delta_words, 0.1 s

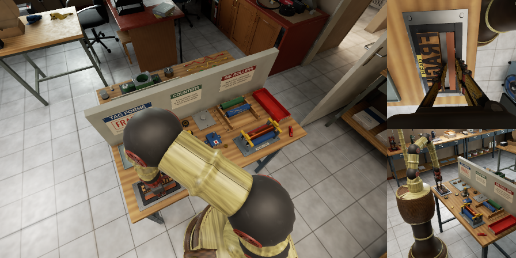R -171 960 222, 0 100 0, 44 0 -90, 24. Base. Camera 1000, 0 85 53, 100 0 0

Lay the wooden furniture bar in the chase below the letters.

R right 1 up 5 open 1 B500500500
